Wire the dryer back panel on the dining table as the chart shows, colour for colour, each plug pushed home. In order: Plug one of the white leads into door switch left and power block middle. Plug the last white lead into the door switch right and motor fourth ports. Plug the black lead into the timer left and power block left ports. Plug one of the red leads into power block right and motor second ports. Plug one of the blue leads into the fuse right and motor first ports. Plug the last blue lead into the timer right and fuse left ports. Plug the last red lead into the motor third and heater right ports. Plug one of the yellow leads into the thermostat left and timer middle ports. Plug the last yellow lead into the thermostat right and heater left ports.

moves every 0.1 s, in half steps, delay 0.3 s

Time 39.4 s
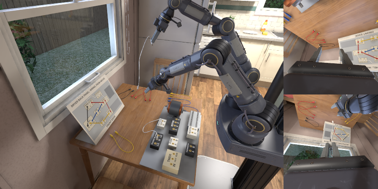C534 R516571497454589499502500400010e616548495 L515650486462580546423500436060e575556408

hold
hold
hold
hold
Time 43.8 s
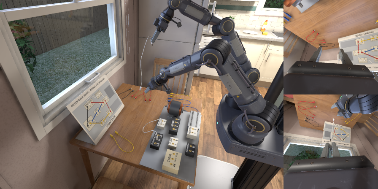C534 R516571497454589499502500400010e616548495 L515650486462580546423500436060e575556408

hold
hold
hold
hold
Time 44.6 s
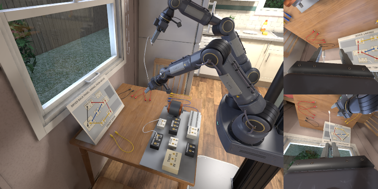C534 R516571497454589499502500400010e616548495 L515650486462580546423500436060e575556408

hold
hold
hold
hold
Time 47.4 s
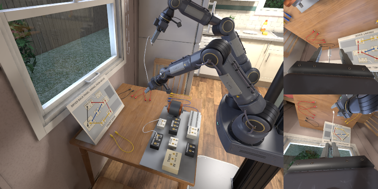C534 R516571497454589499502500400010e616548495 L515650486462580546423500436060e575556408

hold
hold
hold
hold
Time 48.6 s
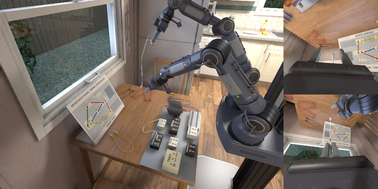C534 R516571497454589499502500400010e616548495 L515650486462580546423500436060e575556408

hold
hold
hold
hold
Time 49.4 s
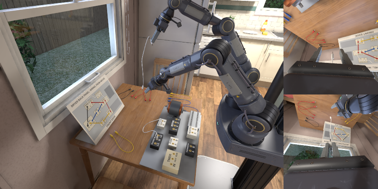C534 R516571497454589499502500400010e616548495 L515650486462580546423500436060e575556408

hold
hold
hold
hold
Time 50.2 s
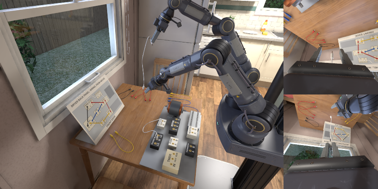C534 R516571497454589499502500400010e616548495 L515650486462580546423500436060e575556408

hold
hold
hold
hold
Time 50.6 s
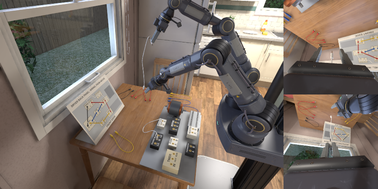C534 R516571497454589499502500400010e616548495 L515650486462580546423500436060e575556408

hold
hold
hold
hold
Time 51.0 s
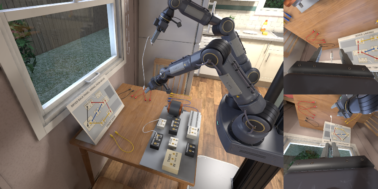C534 R516571497454589499502500400010e616548495 L515650486462580546423500436060e575556408

hold
L492500505505500504468
L481500512510500508500
L474500519511500510500
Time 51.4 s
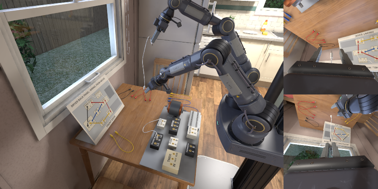C534 R516571497454589499502500400010e616548495 L515650486462580546423500436060e575556408

L472498523510500508500
L477498524506500506500
L482496523
R503498498 L487496517
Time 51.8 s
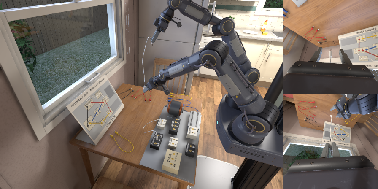C534 R516571497454589499502500400010e616548495 L511650488458576550423500436050e574558410

L492496510
hold
hold
L502498499500500500472
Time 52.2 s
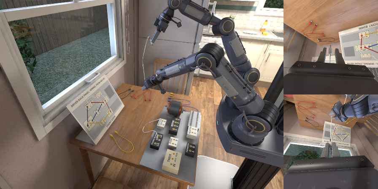C534 R516571497454589499502500400010e616548495 L506650493456573552423500436028e571561412

hold
hold
hold
hold
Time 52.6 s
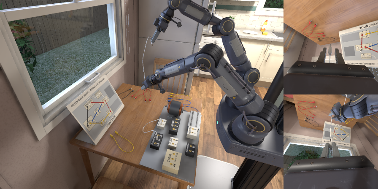C534 R516571496454589499502500400010e616548495 L506650494456573552423500436028e571562412

hold
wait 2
R506516506 L505500497500498500500
R510538515499500503500 L513502491
R516562525500500504500 L531510478499496498500
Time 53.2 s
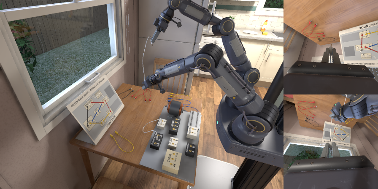C534 R516571496454589499502500400010e616548495 L506650494457573552423500436010e571562412

R523582533500500507500 L548520460498492497500
R524592534500500507500 L560528450496488498500
R526596533500500507500 L569532444496488498500
R525598529500500507500 L569534442495488496500
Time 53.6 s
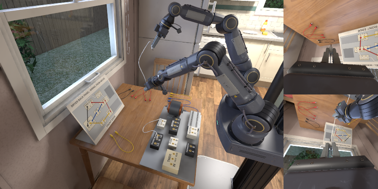C534 R518582501452588499503501400010e622545499 L510652490456574551425500434010e574560413

R526596522500500507500 L567536441497486495500
R529596512502502506500 L563542443497486495500
R532598506502502506500 L561550447495488496500
R536598496500500507500 L550564456496488498500e537526566
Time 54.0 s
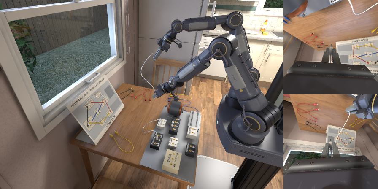C534 R524606508447585499502500400010e632542506 L527661477453577544432500427010e589552422

R537596488500500507500 L538574466496488498500e522546576
R538596478500500507500 L524584478
R540594470500500507500 L511586488499496498500
R540590465 L506574494
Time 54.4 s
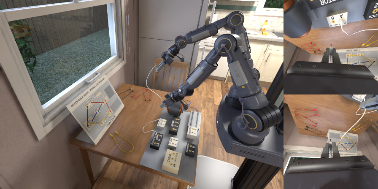C534 R530626509443582500501501400010e634542508 L537672468452579538438500421010e596554431

R541590460500500504500 L503556498
R539586461500500507500 L502532499
R539582461500500507500 L502516499
R531562471502500506500
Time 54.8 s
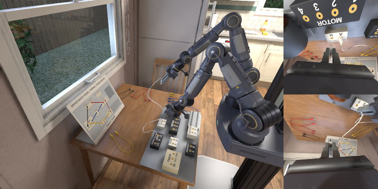C534 R538647503440580500501500400010e629543505 L539689466451580536441500419010e594567444

R521540482 L502500499
R511520491
R504506495
hold
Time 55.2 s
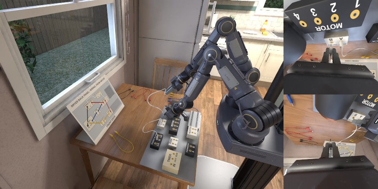C534 R546663496436577500501501400010e617546493 L539693466451580536441500419010e593572446

hold
hold
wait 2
R501498497
hold
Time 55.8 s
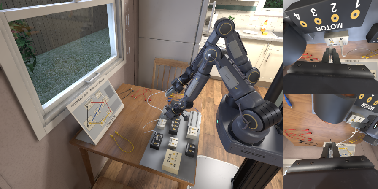C534 R546665495436577500501501400010e615548491 L539693466451580536441500420010e593572446

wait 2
L501500497
L501502497
L501506497
L499508498
L499510498
L501510497
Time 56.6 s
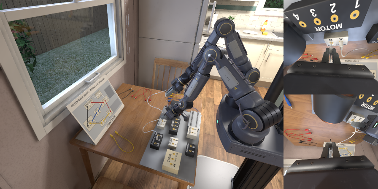C534 R546665495436577500501501400010e615548491 L539694466451580536441500420010e593572446

L502508499
L502506499
hold
hold
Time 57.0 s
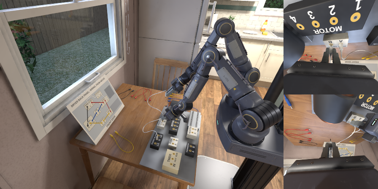C534 R546665495436577500501501400010e615548491 L539696466451579536441500420011e592574447

L503506498
L502510496
L502516496
L504518495
L503520498
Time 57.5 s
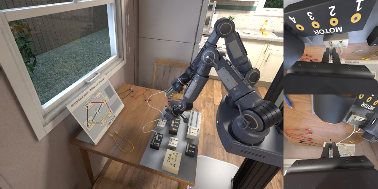C534 R546665495436577500501501400010e615548491 L539696466451579536441500419011e592575448

L503520498497500499500
hold
hold
L502506496
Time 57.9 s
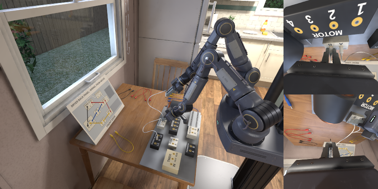C534 R546665495436577500501501400010e615548491 L539698466450579537441500419011e591578449

L503500498498500497510
L503498498499500498509
hold
hold
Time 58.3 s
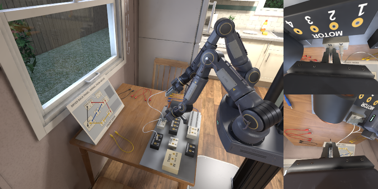C534 R546665495436577500501501400010e615548491 L539698466450579536441500419010e592578449

hold
hold
hold
hold
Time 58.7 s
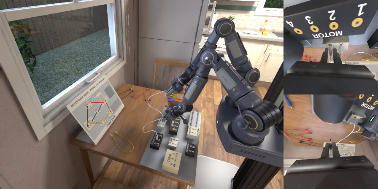C534 R546665495436577500501501400010e615548491 L539698466451579536441500419019e592577449

hold
R506500494 L507486493
R511500484 L517470487
R526500460 L532458475
R543502437500502500500 L542452466e534454486
R553504423 L548450456e532450480
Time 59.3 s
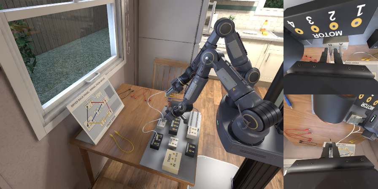C534 R546665495436577500501501400010e615548491 L539697465451579536441500419019e592576448

R555510422501502502500e502500406 L538454448500502500500e516452469
R553526426e492516406 L502452440499508498500e479448440
R544542434e477532415 L467450438499512498500e449446412
R529564453e452556431 L458458446499510498500e448454410
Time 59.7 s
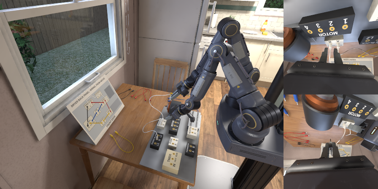C534 R555665482436577500500501400010e616546478 L548687458451579536441500419019e598566445

R519580474e432576449 L465468460500506500500e463468427
R511578488498500501500e436578470 L481484481500504500500e480484458
R505564497e447568484 L495494496e494496487
R503542501e467544493
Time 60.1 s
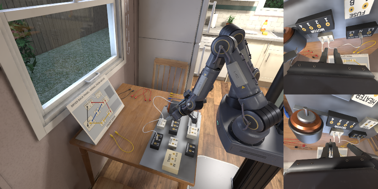C534 R564675469435576501499501400010e610553458 L544677445454580539435500424019e591555428

R503520501e483522496
hold
hold
hold
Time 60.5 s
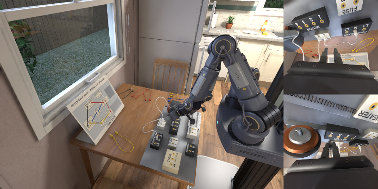C534 R565689467435576501499501400010e599568453 L541675443455580540434500425019e589553423

hold
hold
R503500501 L502498503
hold
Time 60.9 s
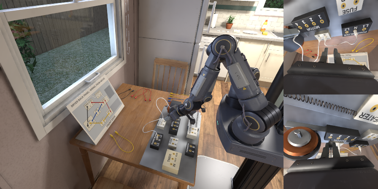C534 R565690467435576501499500400010e598569453 L542675443455580540434500425019e589553423

L503500501
R501498502
hold
hold
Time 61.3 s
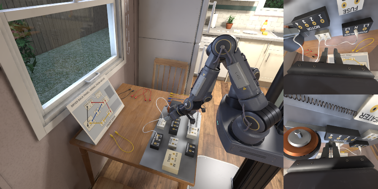C534 R565690467435576501499500400010e598569453 L542675443455580540434500425019e589553423

hold
R502500499499500503500
R502504499500500504500
R503508501
R503512501501500502500
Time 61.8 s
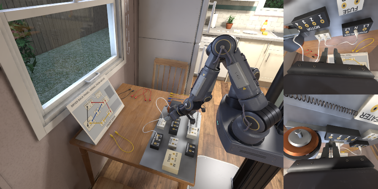C534 R565690467435576501499500400010e598569453 L542675443455580540434500425019e589553423

R503516501
R503520501
R504522502
R504520502
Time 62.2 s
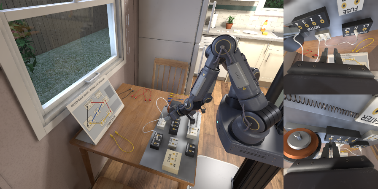C534 R565692467433575501500501400010e597572452 L542675443455580540434500425019e589553423

R504520502
hold
R506512501
hold
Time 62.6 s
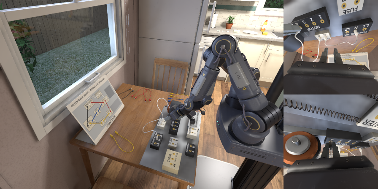C534 R565695467432574501499501400010e594576451 L542675443455580540434500425019e589553423

hold
R504506502
R503498501500500496511
hold
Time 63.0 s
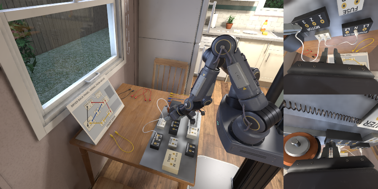C534 R565695467432573501499501400010e594577451 L542675443455580540434500425019e589553423

hold
hold
hold
hold
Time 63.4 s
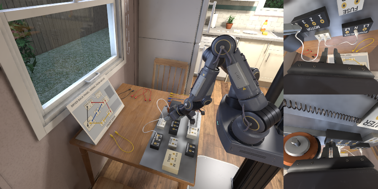C534 R565695467433574501499500400011e595576452 L542675443455580540434500425019e589553423

hold
hold
R510486501 L502468499
R522472500 L502440499
R534456497 L503454501
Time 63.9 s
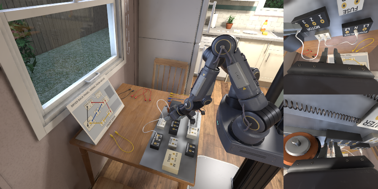C534 R565695467433575501499501400021e595575452 L542675443455580540434500425019e589553423

R539442499 L503484501
R529422501
R516406499e589398517
R507396500e613392525
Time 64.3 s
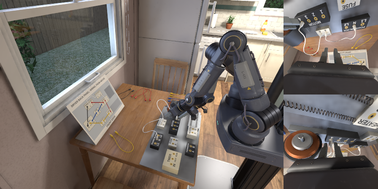C534 R569690467433574501499501400021e598570452 L542667443455580540434500425019e593546415

R503388501503500501500e635394540
R500392500e641414543
R502392499
R502416499
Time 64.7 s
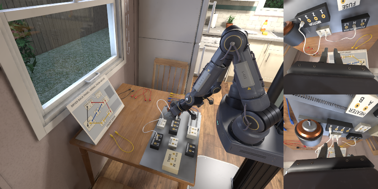C534 R573669467433574501500500400021e617548456 L542667443455580540434500425019e593546415

R501440497
R499468498500502500500
hold
hold
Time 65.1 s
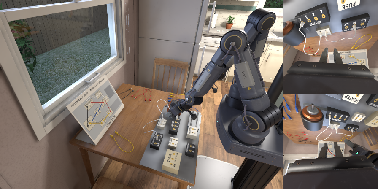C534 R574648467433575501500501400021e647534465 L542667443455580540434500425019e593546415

hold
B501500500
B507499500
B517498500
